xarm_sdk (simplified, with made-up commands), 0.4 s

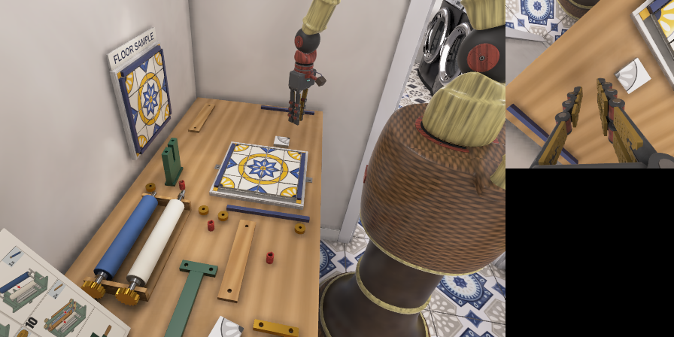R 471 -258 74, -1 1 -100, 44 90 1, 24. Base. Camera 283 793 646, 25 -75 -62, -94 -34 3
arm.set_servo_cartesian([470.5, -258.2, 74.4, 179.5, -0.7, 153.8])
arm.set_gripper_position(157)
base.move(0.0, 0.0, 0.0)

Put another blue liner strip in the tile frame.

arm.set_servo_cartesian([503.4, -358.6, 66.1, 180.0, -0.1, 175.0])
